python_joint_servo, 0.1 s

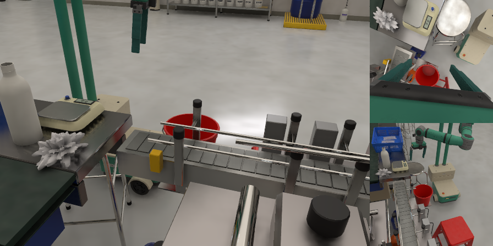R joints 22 93 85 104 84 86 38, 221 -559 477, -10 -9 -99, -27 96 -6, 128. Camera 657 -1477 754, -25 83 -50, 96 29 1
arm.servo_j([0.391, 1.631, 1.486, 1.819, 1.469, 1.506, 0.659])
arm.gripper.move(0.128)

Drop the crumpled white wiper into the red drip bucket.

arm.servo_j([0.404, 1.601, 1.480, 1.787, 1.502, 1.438, 0.539])
